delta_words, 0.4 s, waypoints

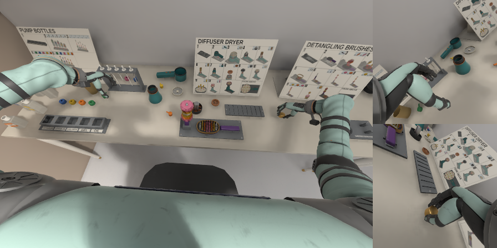R 518 581 358, 0 100 0, -63 0 78, 17, tips 13 23 104, 21 50 106, 5 54 105. L -348 427 399, 19 98 -3, -17 1 -98, 61, tips 13 -3 105, 18 -76 105, 3 -76 105. Base. Camera 629, 0 89 46, 100 0 0

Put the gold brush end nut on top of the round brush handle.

R up 89 tipaway 0 close 15t502520493i498489496m500489496 L up 82 open 1t500500500i500500500m500500500 B500500500
